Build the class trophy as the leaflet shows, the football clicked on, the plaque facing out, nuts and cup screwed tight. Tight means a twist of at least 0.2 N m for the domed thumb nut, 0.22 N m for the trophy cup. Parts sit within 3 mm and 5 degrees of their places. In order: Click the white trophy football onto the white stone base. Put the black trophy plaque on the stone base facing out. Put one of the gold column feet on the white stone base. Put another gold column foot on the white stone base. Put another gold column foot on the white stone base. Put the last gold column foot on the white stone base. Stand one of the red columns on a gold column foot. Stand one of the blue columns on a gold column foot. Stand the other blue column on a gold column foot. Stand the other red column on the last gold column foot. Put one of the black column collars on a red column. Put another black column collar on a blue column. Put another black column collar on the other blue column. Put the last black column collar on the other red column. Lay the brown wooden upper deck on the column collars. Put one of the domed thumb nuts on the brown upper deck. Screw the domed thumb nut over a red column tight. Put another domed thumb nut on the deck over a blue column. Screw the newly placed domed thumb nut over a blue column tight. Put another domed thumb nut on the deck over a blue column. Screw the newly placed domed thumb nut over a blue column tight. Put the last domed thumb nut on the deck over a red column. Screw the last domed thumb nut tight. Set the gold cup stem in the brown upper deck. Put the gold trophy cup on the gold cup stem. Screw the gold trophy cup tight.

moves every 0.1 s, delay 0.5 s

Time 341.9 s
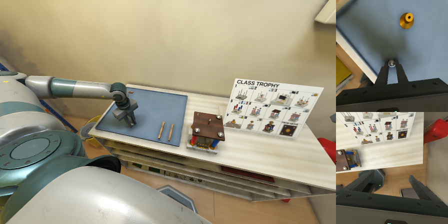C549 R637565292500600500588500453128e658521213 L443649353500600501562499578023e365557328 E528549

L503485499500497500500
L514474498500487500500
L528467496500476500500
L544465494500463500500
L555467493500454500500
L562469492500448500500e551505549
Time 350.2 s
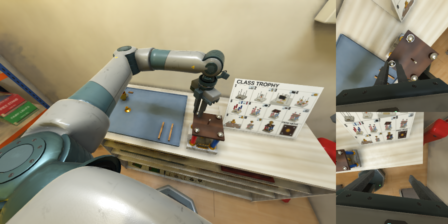C549 R637565291500600500588500453128e657521212 L538612345500600500542500409023e457553369 E528549

hold
L498501499500501500500
hold
hold
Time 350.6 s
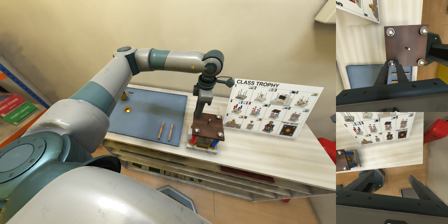C549 R637565291500600500588500453128e657521212 L538612345501600500487500401023e457553369 E528549

hold
L499499500
hold
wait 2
L498500499500477500514
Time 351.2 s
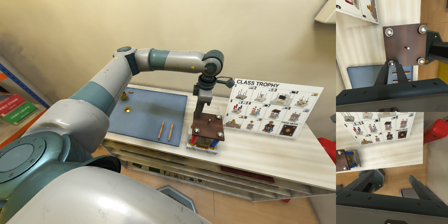C549 R637565291500600500588500453128e657521212 L538612345501600500485500401023e457553369 E528549

L498500499500454500511
L499500499500436500500
L499499500500429500500
L500498499500427500500
L500498499500426500500
L500498499500426500500
L499498500500426500500e501499500
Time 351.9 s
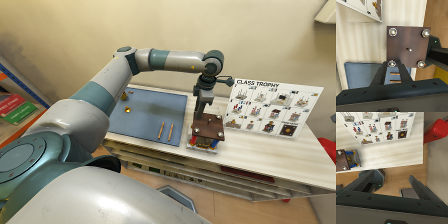C549 R637565291500600500588500453128e657521212 L538612345500600500504500400036e457553369 E528549

L499499500500426499500
L499499499500426499500
L498499499500426499500
L499499499500426499500e501497500
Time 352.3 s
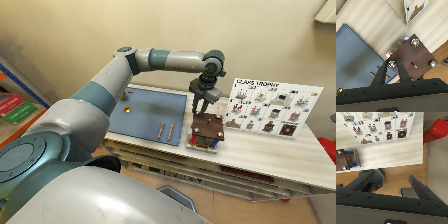C549 R637565291500600500588500453128e657521212 L539612345500600500574500433034e458554369 E528549

L499499500500426500500
L499499500500426500500
L499499499500426499500
L498500499500426499500
